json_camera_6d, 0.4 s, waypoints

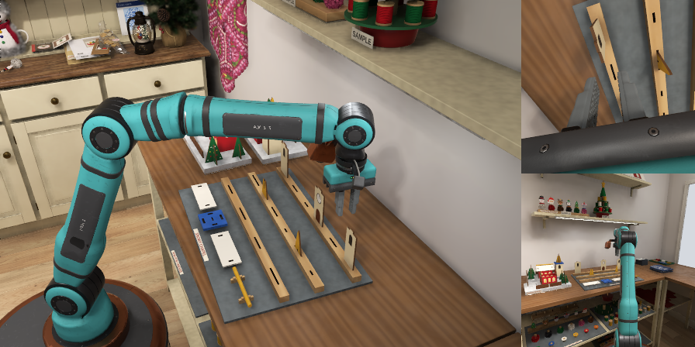R 205 85 1177, 1 84 55, -96 16 -22, 23. Base. Camera 893, -2 -84 -54
{"arm": {"position": [0.205, 0.085, 1.177], "rotation": [0.266, 0.525, -0.808, -0.964, 0.157, -0.215], "gripper": 0.023}, "base": [0.000, 0.000, 0.000]}

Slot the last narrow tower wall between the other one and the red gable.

{"arm": {"position": [0.221, 0.115, 1.159], "rotation": [0.321, 0.512, -0.797, -0.947, 0.184, -0.263], "gripper": 0.023}, "base": [0.000, 0.000, 0.000]}
